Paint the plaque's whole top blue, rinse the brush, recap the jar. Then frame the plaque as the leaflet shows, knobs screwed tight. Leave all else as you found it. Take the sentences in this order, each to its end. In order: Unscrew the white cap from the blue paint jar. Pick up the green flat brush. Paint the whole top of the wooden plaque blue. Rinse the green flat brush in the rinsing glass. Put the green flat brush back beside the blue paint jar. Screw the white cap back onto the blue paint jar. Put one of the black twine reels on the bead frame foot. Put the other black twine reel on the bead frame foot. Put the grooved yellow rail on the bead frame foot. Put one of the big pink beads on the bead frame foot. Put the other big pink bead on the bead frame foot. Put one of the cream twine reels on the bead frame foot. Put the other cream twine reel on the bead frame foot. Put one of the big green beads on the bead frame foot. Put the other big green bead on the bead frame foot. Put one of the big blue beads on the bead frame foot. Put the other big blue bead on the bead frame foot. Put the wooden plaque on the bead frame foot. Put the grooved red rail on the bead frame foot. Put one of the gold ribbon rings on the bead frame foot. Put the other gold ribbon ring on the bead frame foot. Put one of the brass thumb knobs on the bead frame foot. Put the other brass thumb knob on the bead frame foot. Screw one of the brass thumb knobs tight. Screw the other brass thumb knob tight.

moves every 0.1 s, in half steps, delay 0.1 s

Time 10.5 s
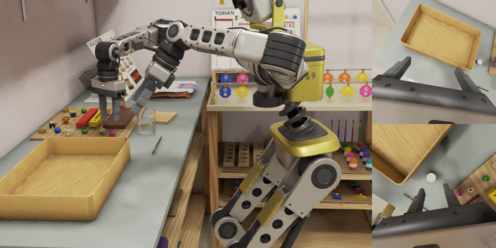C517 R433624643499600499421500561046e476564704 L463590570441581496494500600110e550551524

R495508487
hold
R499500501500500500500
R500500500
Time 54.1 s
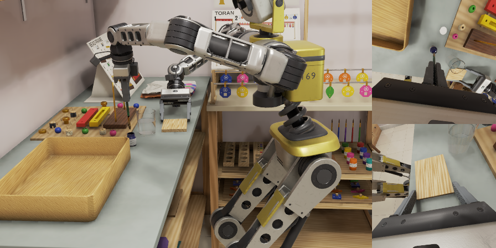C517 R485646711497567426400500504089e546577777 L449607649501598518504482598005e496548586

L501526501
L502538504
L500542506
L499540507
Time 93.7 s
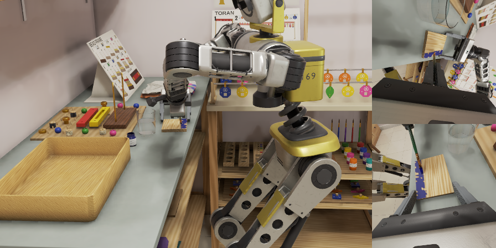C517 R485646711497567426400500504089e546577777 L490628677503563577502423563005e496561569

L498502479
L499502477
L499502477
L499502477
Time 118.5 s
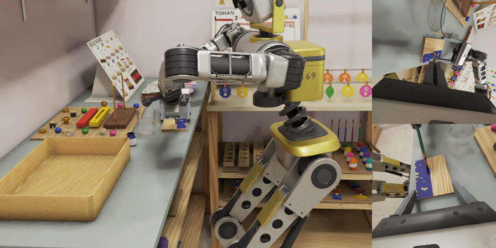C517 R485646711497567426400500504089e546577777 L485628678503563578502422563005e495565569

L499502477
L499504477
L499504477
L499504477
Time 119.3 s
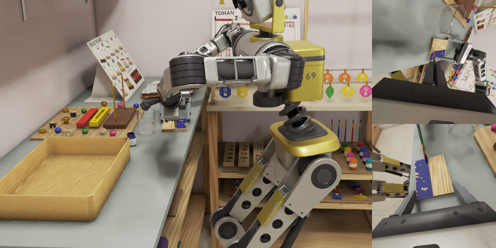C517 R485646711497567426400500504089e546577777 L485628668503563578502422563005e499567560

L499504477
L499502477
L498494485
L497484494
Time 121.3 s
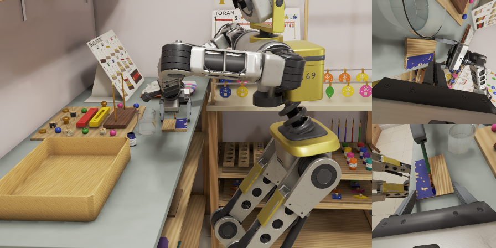C517 R485646711497567426400500504089e546577777 L484628692503563578502422563005e492563584

L498504476
L499504475
L501504476
L499504477
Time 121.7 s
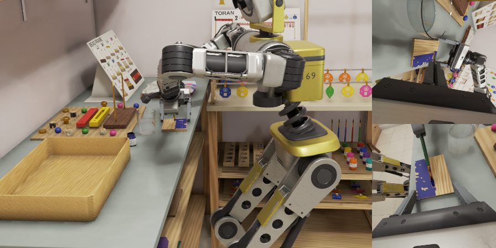C517 R485646711497567426400500504089e546577777 L484628687503563578502422563005e493564579

L499504477
L499504477
L499504475
L499504475
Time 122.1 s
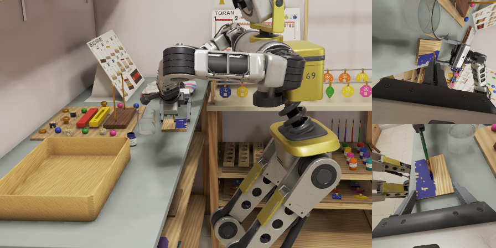C517 R485646711497567426400500504089e546577777 L484628683503563578502422563005e494565574

L499504477
L499504477
L499504477
L499504477
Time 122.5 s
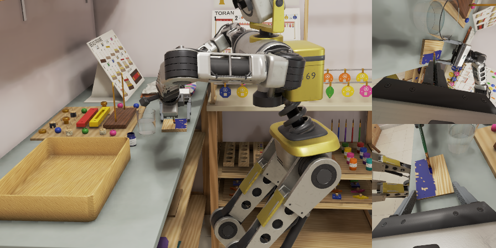C517 R485646711497567426400500504089e546577777 L484628678503563578502422563005e495566569

L499504477
L499504477
L498504476
L498504476
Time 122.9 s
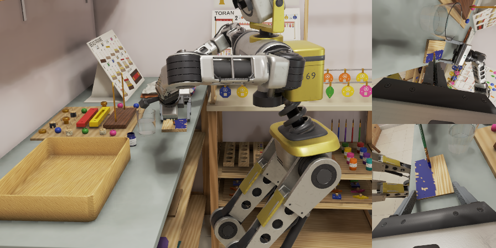C517 R485646711497567426400500504089e546577777 L484628673503562578502422562005e497568564

L499502477
L499504477
L499504477
L498504476
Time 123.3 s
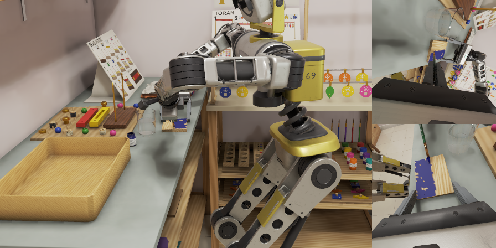C517 R485646711497567426400500504089e546577777 L484628668503563578502422563005e499568560

L498504476
L499502477
L499492483
L500484492
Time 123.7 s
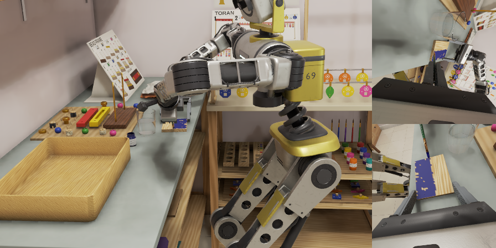C517 R485646711497567426400500504089e546577777 L483627664503563578502422563005e501568556

L499486499
L500494500
hold
hold
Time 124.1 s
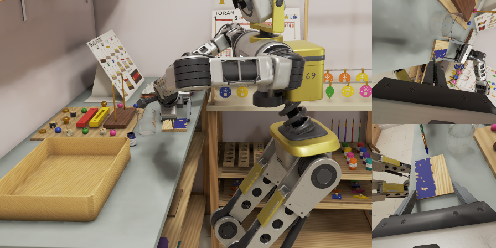C517 R485646712497567426400500504089e546577777 L483625663503565576502424564005e501567556

hold
hold
hold
L499500516
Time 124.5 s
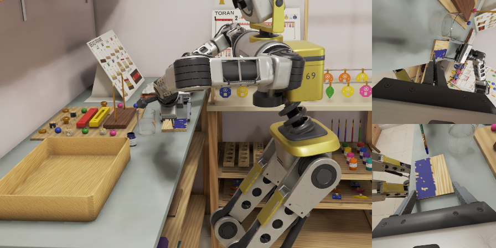C517 R485646712497567426400500504089e546577777 L483625663503564576502423564005e501567556

L498500531
L499502551
L498502567
L498502578
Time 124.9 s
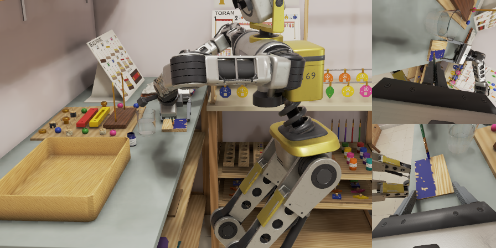C517 R485646711497567426400500504089e546577777 L483626674503564576502423564005e496565566

L499502584
L498502581
L498502572
L499508548
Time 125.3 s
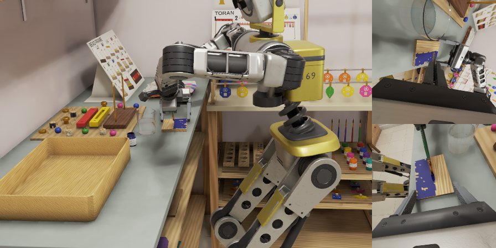C517 R485646711497567426400500504089e546577777 L483626690503565576502424565005e492563584

L499514524
L499510504
L500506494
L500504486
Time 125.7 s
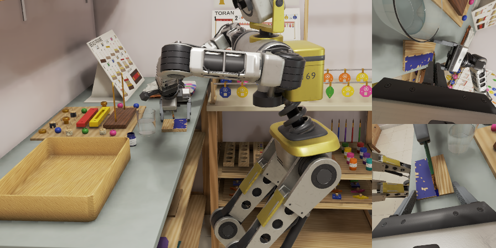C517 R485646711497567426400500504089e546577777 L483628695503563577502423563005e492565587

L499502477
L498502473
L499504475
R499500501 L501504476
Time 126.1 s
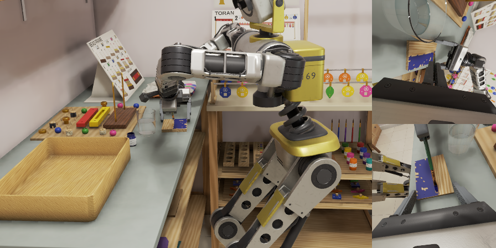C517 R485646711497567426400500504089e546577777 L483628691503563578502422563005e492565582

L501504476
L498504476
L498504476
L499504475
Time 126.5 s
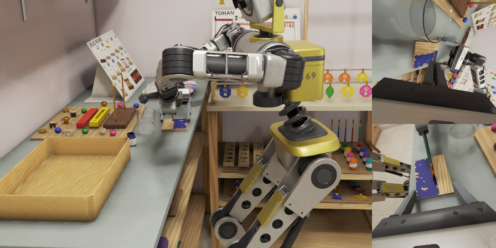C517 R485646711497567426400500504089e546577777 L482628686503563578502422563005e493566577

L501504476
L499504477
L499504477
L498504476
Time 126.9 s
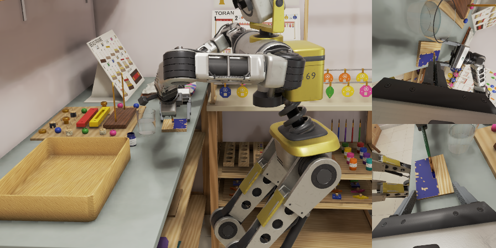C517 R485646711497567426400500504089e546577777 L482628682503563578502422563005e494566573

L499504475
L499504475
L499504477
L499504477
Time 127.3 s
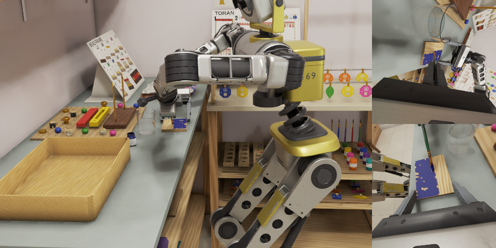C517 R485646711497567426400500504089e546577777 L482627677503563578502422563005e495567568

L501504476
L499504475
L498504476
L499504477
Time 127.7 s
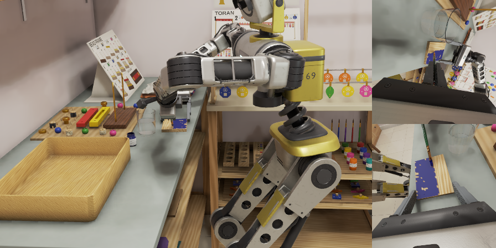C517 R485646711497567426400500504089e546577777 L482628672503562578502422562005e497569563

L499504477
L499504477
L498504476
L498504476
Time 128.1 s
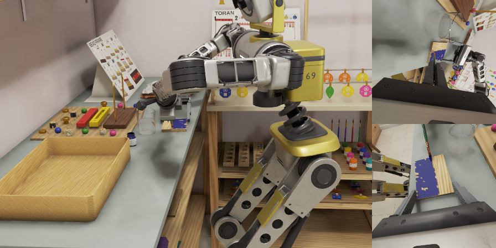C517 R485646711497567426400500504089e546577777 L482628668503563578502422563005e499570559

L499502477
L499494483
L500486489
L500486497
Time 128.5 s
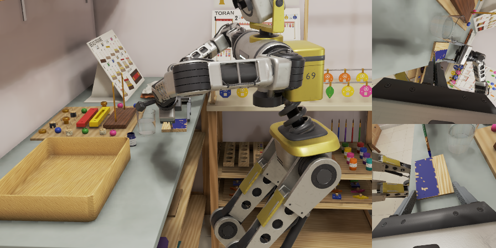C517 R485646711497567426400500504089e546577777 L482627664503564577502423564005e501568556

hold
hold
hold
hold
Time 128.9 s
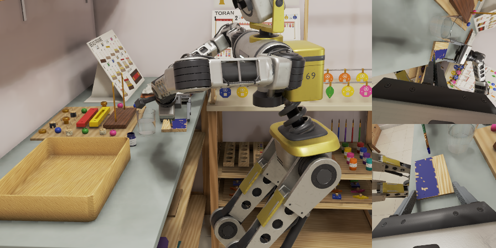C517 R485646711497567426400500504089e546577777 L482625664503564576502424564005e501568556

hold
hold
hold
hold
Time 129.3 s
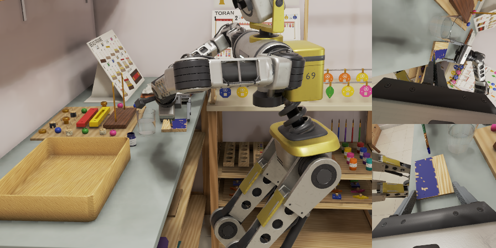C517 R485646711497567426400500504089e546577777 L482625664503564576502423564005e501568556

hold
hold
hold
hold
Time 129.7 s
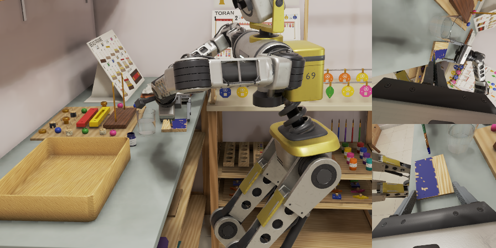C517 R485646711497567426400500504089e546577777 L482625664503564576502423564005e501568556

hold
hold
hold
hold
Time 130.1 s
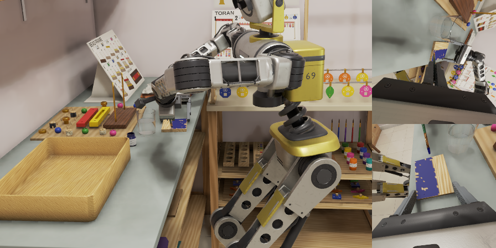C517 R485646711497567426400500504089e546577777 L482625664503564576502423564005e501568556

hold
hold
hold
hold
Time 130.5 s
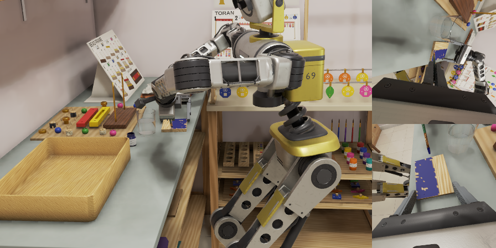C517 R485646711497567426400500504089e546577777 L482625664503564576502423564005e501568556

hold
hold
hold
hold
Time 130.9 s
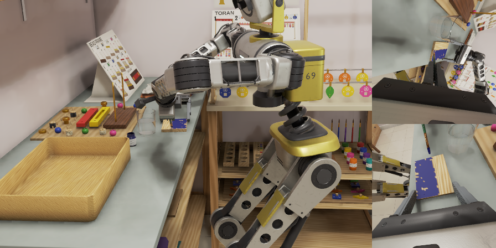C517 R485646711497567426400500504089e546577777 L482625664503564576502423564005e501568556

hold
hold
hold
L496484499497500500500
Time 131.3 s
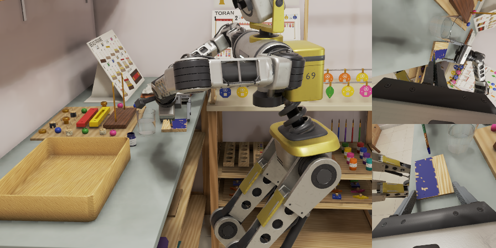C517 R485646711497567426400500504089e546577777 L482625664503564576502423564005e501568556

L489470495494500500500
L474466490483500501500
L461468483475500501500
L453466480469500501500
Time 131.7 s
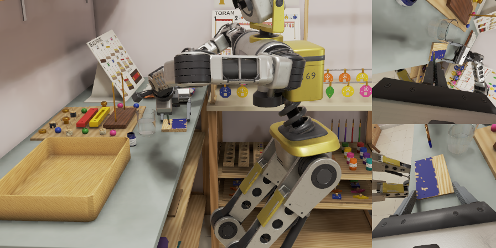C517 R485646711497567426400500504089e546577777 L476619661502573568503432573005e501560559

L450464478466500501500
L450462478466500501500
L450464478466500501500
L445470476466500501500
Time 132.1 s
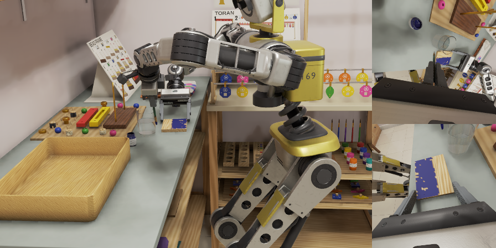C517 R485646711497567426400500504089e546577777 L466611657502586550503450586005e499550568

L444476475466500501500
L445486474467500500500
L448494476470500502500
L457498482476500502500
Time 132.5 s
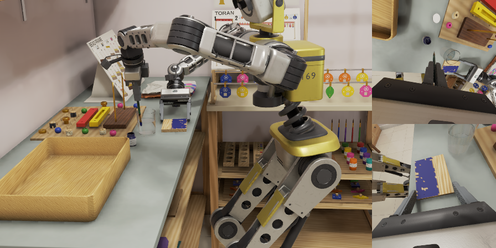C517 R485646711497567426400500504089e546577777 L454607651502596527503473596005e497546581

L470502488485498502500
L484516496
L496528502497500500500
L500538506
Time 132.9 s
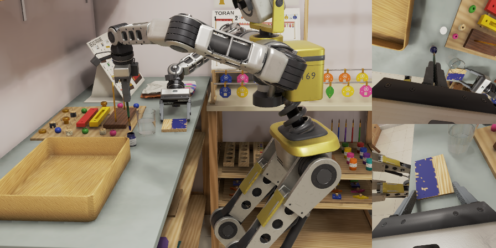C517 R485646711497567426400500504089e546577777 L449609649501598518503482598005e496548587

L500542508
L502540507
L500532506
L500518503
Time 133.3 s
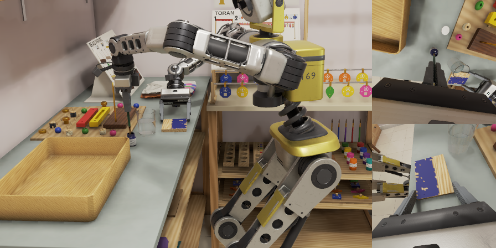C517 R485646711497567426400500504089e546577777 L449617651501599517503483598005e495552588

L500502500
L500486497
L498472496
L500462494
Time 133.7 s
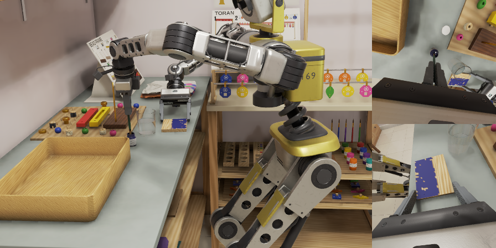C517 R485646711497567426400500504089e546577777 L449616651501599517503483598005e495551587

L501458493
L500460494
L501466496501500499500
L509472508506500500500
